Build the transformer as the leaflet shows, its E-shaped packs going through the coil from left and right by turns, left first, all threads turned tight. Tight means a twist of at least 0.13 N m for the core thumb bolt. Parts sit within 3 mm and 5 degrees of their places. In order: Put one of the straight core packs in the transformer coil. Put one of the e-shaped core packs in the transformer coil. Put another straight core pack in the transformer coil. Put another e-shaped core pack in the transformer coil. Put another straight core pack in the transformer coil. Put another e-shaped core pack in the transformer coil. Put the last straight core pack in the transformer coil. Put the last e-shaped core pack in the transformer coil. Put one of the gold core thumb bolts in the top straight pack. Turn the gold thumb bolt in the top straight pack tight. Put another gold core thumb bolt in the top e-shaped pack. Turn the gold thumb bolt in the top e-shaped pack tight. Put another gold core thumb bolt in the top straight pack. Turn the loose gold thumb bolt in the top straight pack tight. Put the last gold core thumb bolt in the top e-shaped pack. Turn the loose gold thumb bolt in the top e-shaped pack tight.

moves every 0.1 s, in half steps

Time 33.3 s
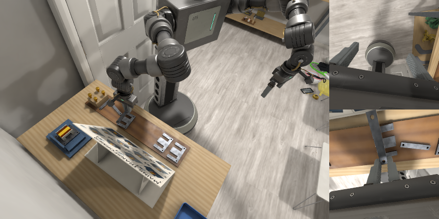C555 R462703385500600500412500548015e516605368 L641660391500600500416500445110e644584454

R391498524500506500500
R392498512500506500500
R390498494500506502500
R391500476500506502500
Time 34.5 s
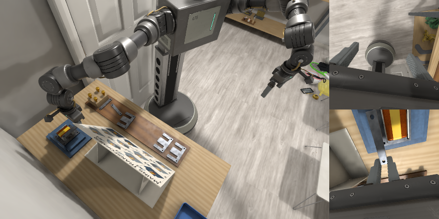C555 R407703359500600501418500558015e463609372 L640660391500600500416500445110e644584454

R481498473
hold
hold
hold
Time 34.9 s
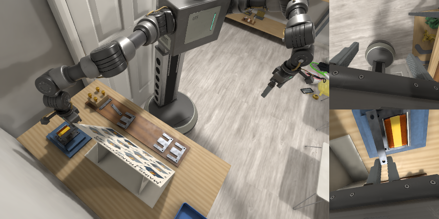C555 R405703357500600500418500558015e460609373 L641660391500600500416500445110e644584454

hold
R500512500
R498524500
R498538502
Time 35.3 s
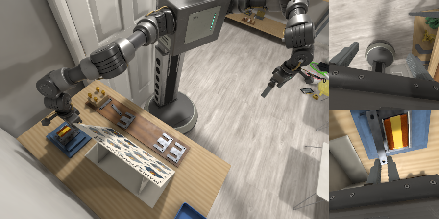C555 R405706357500600500418500558015e459611373 L641660391500600500416500445110e644584454

R498544500
R498538500
R498528500
R498520500
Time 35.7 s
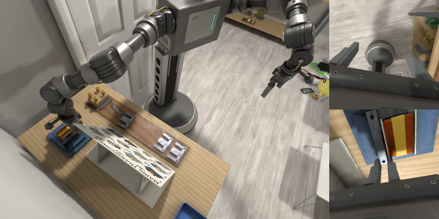C555 R405714357500600500418500558015e458616374 L641660391500600500416500445110e644584454

R498514500
R498508500
R496506500
hold
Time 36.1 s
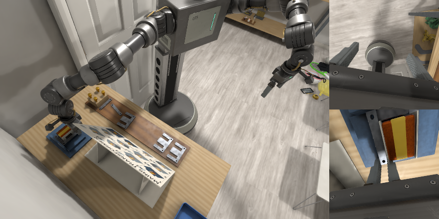C555 R404716357500600500418500558015e456618374 L641660391500600500416500445110e644584454

R496500500
R498500500
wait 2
R500500500500502500510
R500500500500502500509
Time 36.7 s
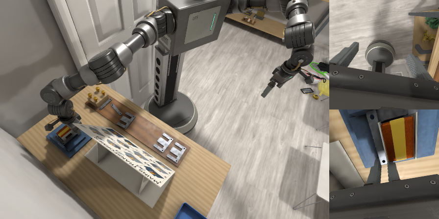C555 R404716356500600500419500558015e456618374 L641660391500600500416500445110e644584454

R500500500500500500500
hold
R502490504
R506470508
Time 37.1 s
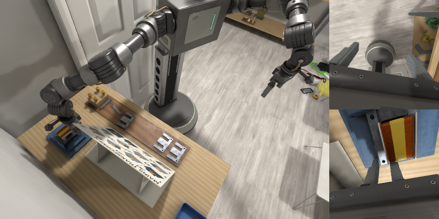C555 R404716357500600500419500558024e456618374 L641660391500600500416500445110e644584454

R510450510
R512438512
R523446523500514500506
R545470540500536500500
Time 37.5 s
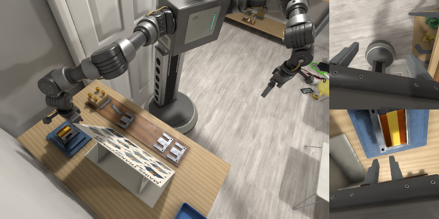C555 R405706359500600500419500559024e461610373 L641660391500600500416500445110e644584454

R566490552500556500512
R584500559500568500500
R592502553502572500500
R601504544502574498500
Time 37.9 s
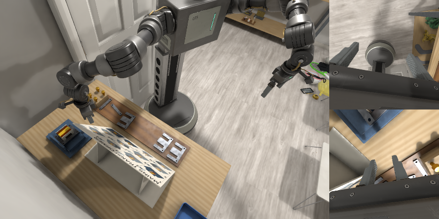C555 R422704371499600500455500589036e476604369 L641660391500600500416500445110e644584454

R603506534500572498500e574468495
R603506528500572500500
R607506526502572500500
R607504524502572498500
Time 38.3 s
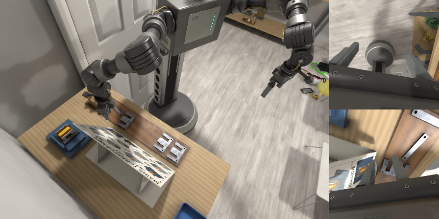C555 R444705377500600499506501600036e492598368 L641660391500600500416500445110e644584454

R597518523502566498500
R583542519500556500500
R558558514500540500500
R530560507500522498500
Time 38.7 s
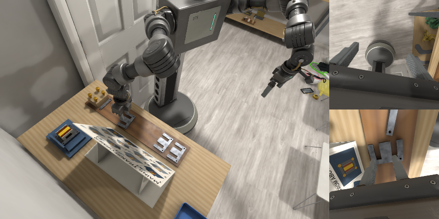C555 R461712381499600500545501589036e505602368 L641660391500600500416500445110e644584454

R508544502
R500522500
hold
hold
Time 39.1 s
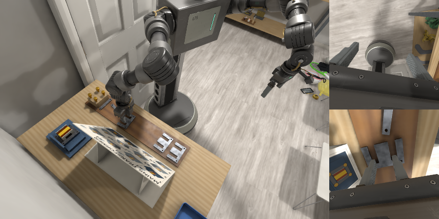C555 R462719381500600500548500588036e505607366 L641660391500600500416500445110e644584454

hold
R500512500
R500524500
R498526500
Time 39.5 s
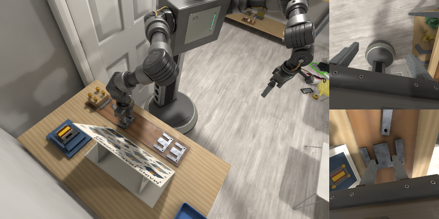C555 R462721381500600500548500588036e505610366 L641660391500600500416500445110e644584454

R498522500
R500516500
R502510500
R500504500
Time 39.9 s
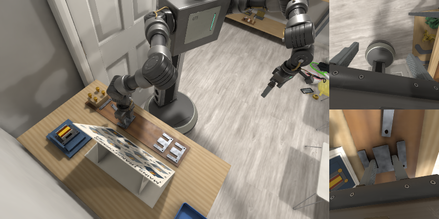C555 R462724381500600500548500588036e504613365 L641660391500600500416500445110e644584454

R500502500500500502464
hold
hold
hold
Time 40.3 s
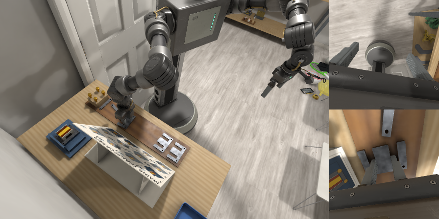C555 R462725381500600500548500588031e505613365 L641660391500600500416500445110e644584454

R500496502
R500478502
R500454500
R500428500
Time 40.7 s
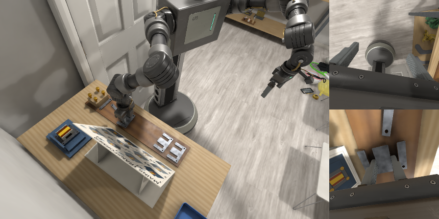C555 R462721381500600500548500588031e506610366 L641660391500600500416500445110e644584454

R498412502500496500500e505418518
R478414503500476500500e485422520
R452432502500452500500e463444515
R422462501502426500500e436478506
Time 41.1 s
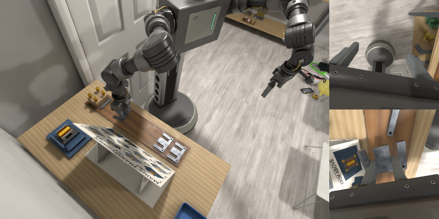C555 R458704381500600500532500595031e503595369 L641660392500600500416500445110e644584454

R404488499502408500500
R396500496500398500500
R396500492498396500500
R398498486500396500500
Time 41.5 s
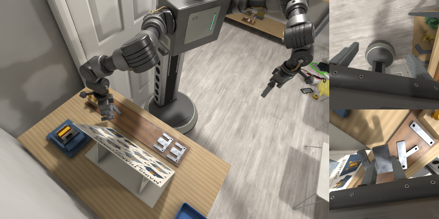C555 R437703380500600500464500593031e486598369 L640660391500600500416500445110e644584454

R399496480500394500500
R401496473498396500500
R399498468498394500500
R401500467498396502500
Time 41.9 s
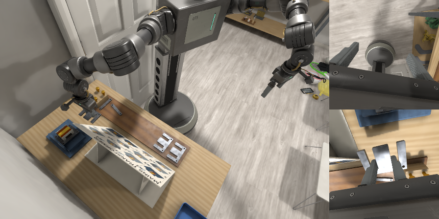C555 R416703375501600501410500543031e470604371 L641660391500600500416500445110e644584454

R399498468498396502500
R401498469498396500500
R401496469500396500500
R403498467500396500500e402522553
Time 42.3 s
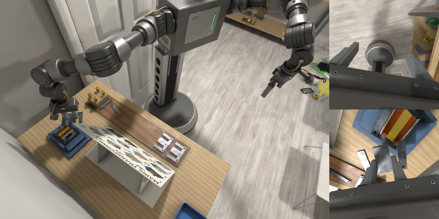C555 R398703369501600501402501479031e452612377 L641660391500600500416500445110e644584454

R407498467498400500500e394518568
R423498473496420500500e406518569
R445498482498442500500
R470496489498468502500
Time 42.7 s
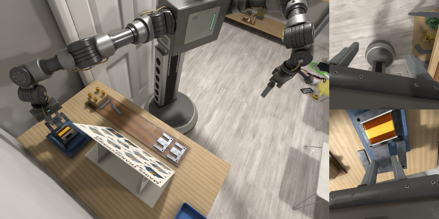C555 R379703363500600501438501422031e432617391 L640660391500600500416500445110e644584454

hold
hold
R502496498500500500500
hold
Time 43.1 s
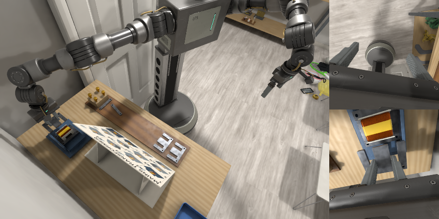C555 R378703362499600500442500419031e431618392 L641660391500600500416500445110e644584454

R500498502
hold
R502498500
R502508500
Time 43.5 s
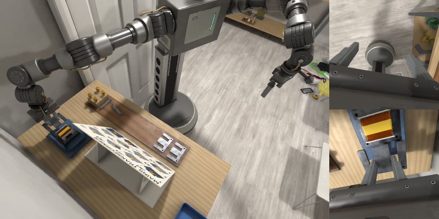C555 R377703362500600500442500419031e431618392 L641660391500600500416500445110e644584454

R502522500
R500538502
R502544500
R502538500
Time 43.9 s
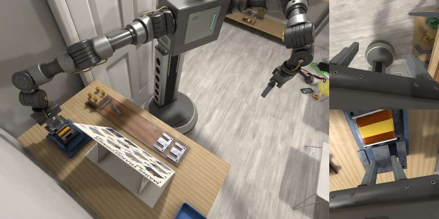C555 R378711362500600500442500419031e430622392 L641660391500600500416500445110e644584454

R502526500
R500516500
R500512500
R500508500
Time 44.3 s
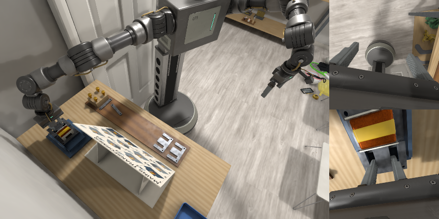C555 R378715362500600500442500419031e429625393 L641660391500600500416500445110e644584454

R500504498
R502500496
hold
R506498496
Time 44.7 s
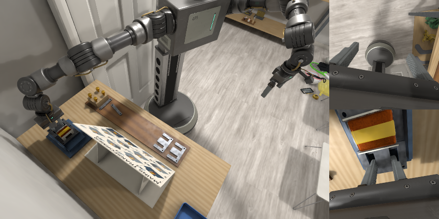C555 R378716362500600500442500419031e429625393 L641660391500600500416500445110e644584454

R508498494
R512498490
R516498491
R518498489
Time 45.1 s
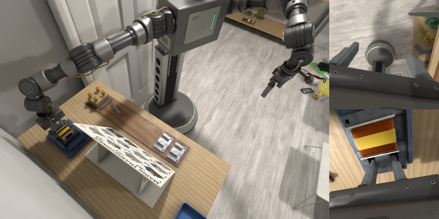C555 R380716360500600500442500419031e431625391 L641660391500600500416500445110e644584454

R518498487
R514498490
R510498492
R506498496
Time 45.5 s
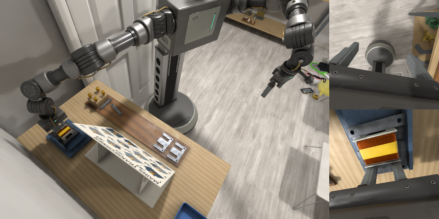C555 R383716358500600500442500419031e434624389 L641660391500600500416500445110e644584454

hold
hold
R500500500500500500510
R500500500500500500506
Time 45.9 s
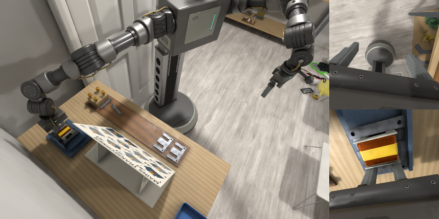C555 R383716358500600500442500419031e434624389 L641660391500600500416500445110e644584454

hold
hold
R500498500
R500488502
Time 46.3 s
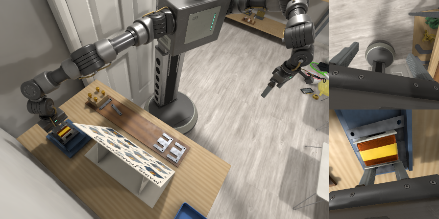C555 R383716358500600500442500419037e434624389 L641660391500600500416500445110e644584454

R500478502
R494482506
R484490513
R465498527
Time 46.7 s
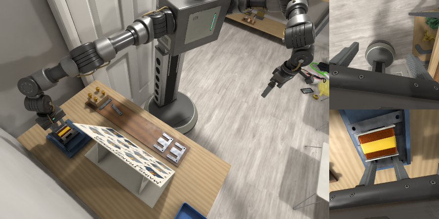C555 R381713359500600500442500419037e433622389 L641660391500600500416500445110e644584454

R453502534
R463512527
R486518512
R506514496
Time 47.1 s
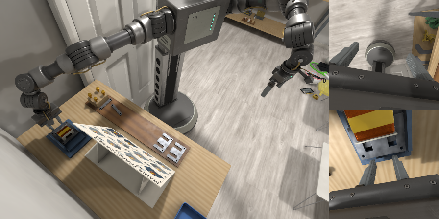C555 R375716364500600500442500419037e427625396 L640660392500600500416500445110e644584454

R516506489
R521500485
R518498487
R516498489
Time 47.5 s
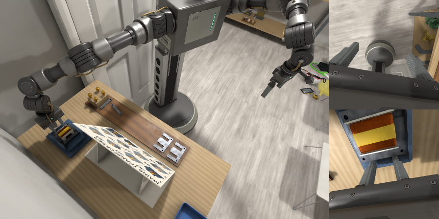C555 R379716361500600500442500419037e430625393 L641660391500600500416500445110e644584454

R514500492
R510500494
hold
hold
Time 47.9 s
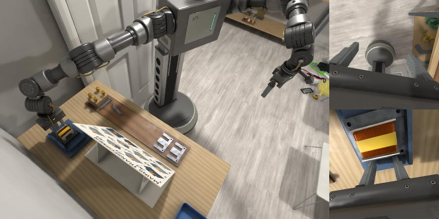C555 R381716360500600500442500419037e432624391 L641660391500600500416500445110e644584454

R500500500
hold
hold
R498478504
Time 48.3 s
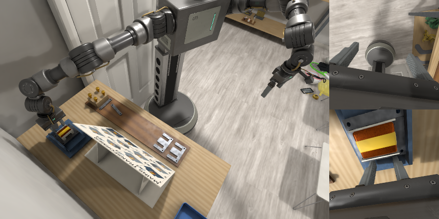C555 R380716360500600500442500419037e432624391 L641660391500600500416500445110e644584454

R494454506
R498438506
R508438510500500500522
R537460525
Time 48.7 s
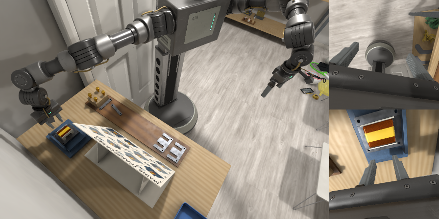C555 R380705361500600500442500419037e433618390 L641660391500600500416500445110e644584454

R567486542500500500540
R586500555500498500535e607476430
R594504561500498500536e598472445
R594506571502498500500e585476459
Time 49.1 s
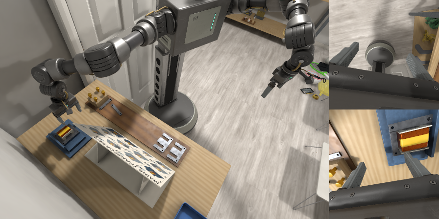C555 R398704373499600499442499418095e453612376 L641660391500600500416500445110e644584454

R591506577502498498514
R587506581502498498500
R583508583
R579508589502498498500
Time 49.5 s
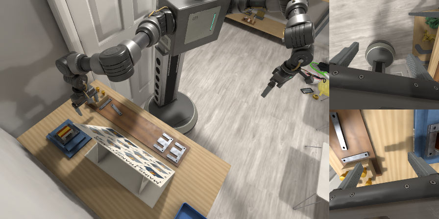C555 R416705389499600499443499418103e467611371 L641660391500600500416500445110e644584454

R573510593502496498500
R565526590
R557548578
R538560551
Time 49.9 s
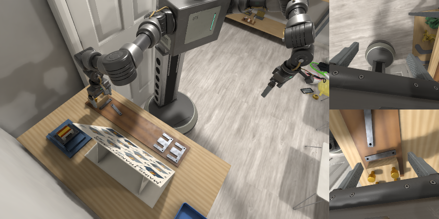C555 R428712406500600499444499417103e469615369 L641660392500600500416500445110e644584454

R517560523
R504540506
hold
hold
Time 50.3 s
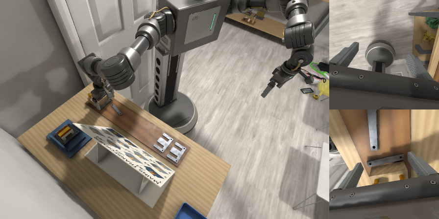C555 R429718407500600500445500417103e467620370 L641660391500600500416500445110e644584454

hold
hold
R494508504500498500500
R488516506
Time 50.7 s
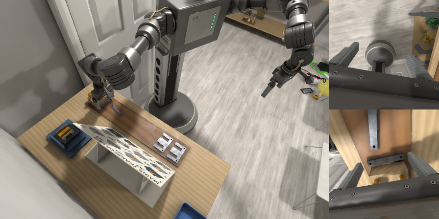C555 R429719408500600500445500416103e466620370 L641660391500600500416500445110e644584454

R486516508500498500500
R490514506
R496516504
R500518502
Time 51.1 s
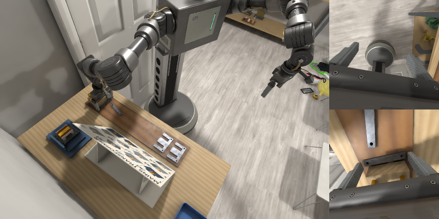C555 R427723409500600500446500416103e463623371 L641660391500600500416500445110e644584454

R500516500
R500510500
R500506500
hold
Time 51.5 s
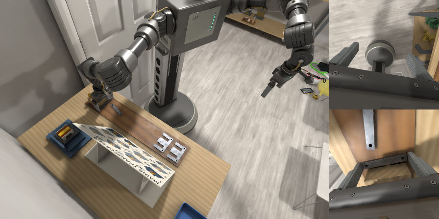C555 R427725409500600500446500416103e463624371 L641660391500600500416500445110e644584454

hold
R500498500500500500460
R500498500500500500460
R500500500500500500460
R500500502500500500460
